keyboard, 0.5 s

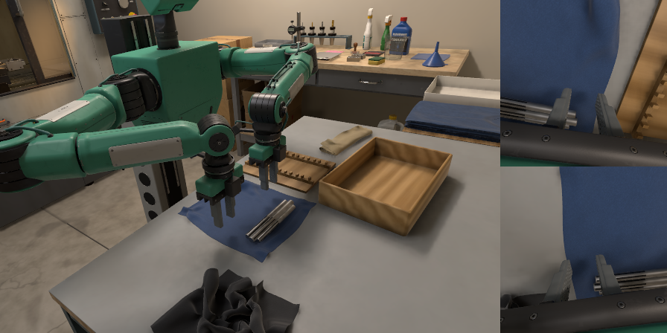R -89 461 610, -1 100 1, 58 0 82, 34. L 23 462 759, -1 100 0, 58 0 82, 34. Base. Camera 514, -3 48 88, 100 6 0

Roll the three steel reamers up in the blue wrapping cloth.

R> d69 f6 s58 z4 L> d73 f6 s53 z3
